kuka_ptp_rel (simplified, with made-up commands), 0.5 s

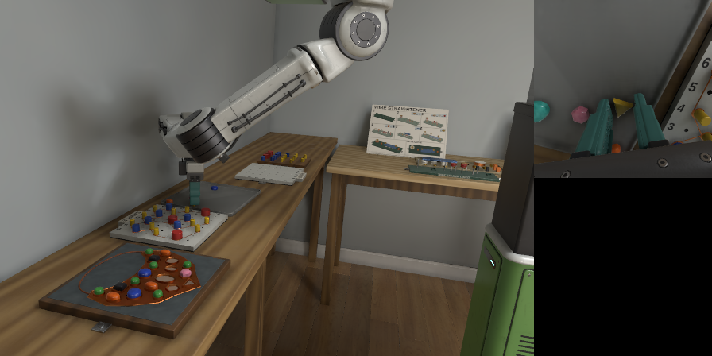R joints -27 53 87 84 -53 -89 -83, 764 -189 25, 0 0 -100, -44 90 0, 29. Torso joints 541. Base. Camera 279 904 431, 22 -94 -27, -97 -25 5

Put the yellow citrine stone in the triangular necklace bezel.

PTP_REL {A1 0.06, A2 -0.27, A3 0.04, A4 -0.50, A5 0.24, A6 0.36, A7 0.33}
GRIP(0.0)
